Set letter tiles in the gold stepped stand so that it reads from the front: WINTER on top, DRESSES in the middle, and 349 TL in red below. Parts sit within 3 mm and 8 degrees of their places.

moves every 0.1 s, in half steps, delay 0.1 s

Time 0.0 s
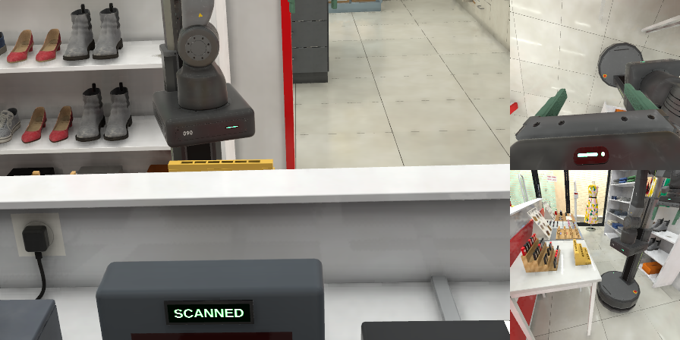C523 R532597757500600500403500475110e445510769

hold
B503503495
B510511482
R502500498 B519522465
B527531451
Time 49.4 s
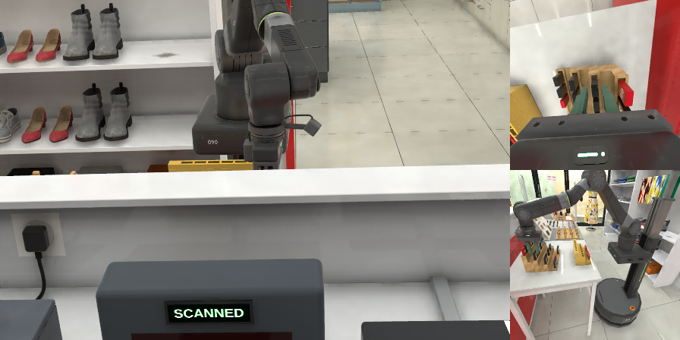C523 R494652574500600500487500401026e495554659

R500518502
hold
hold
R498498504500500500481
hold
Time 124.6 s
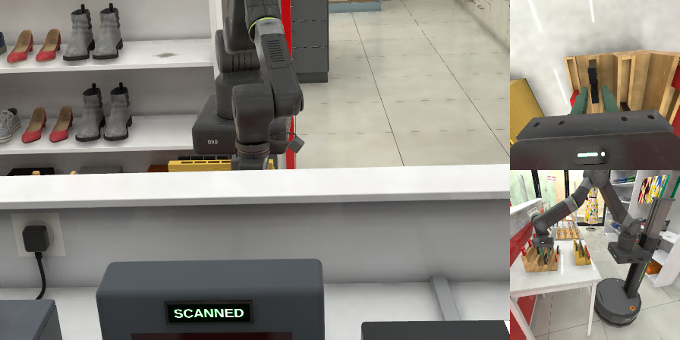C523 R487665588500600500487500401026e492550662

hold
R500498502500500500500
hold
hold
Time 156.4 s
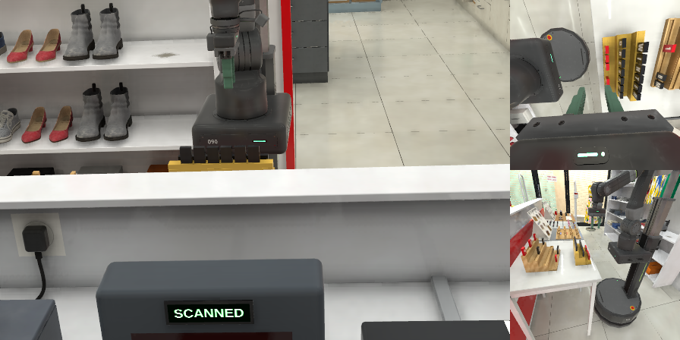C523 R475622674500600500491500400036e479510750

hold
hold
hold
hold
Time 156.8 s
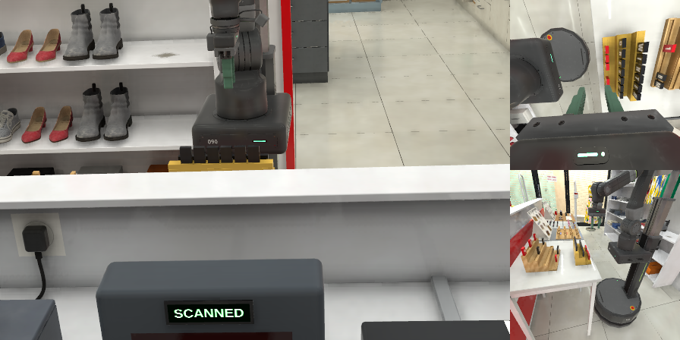C523 R475622674500600500491500400036e479510750

hold
hold
hold
hold
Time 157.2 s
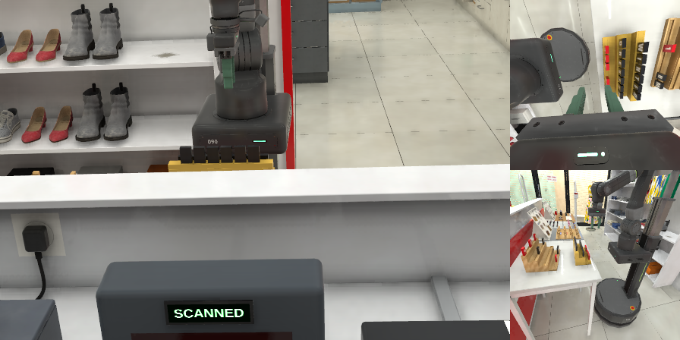C523 R475622674500600500491500400036e479510750

done
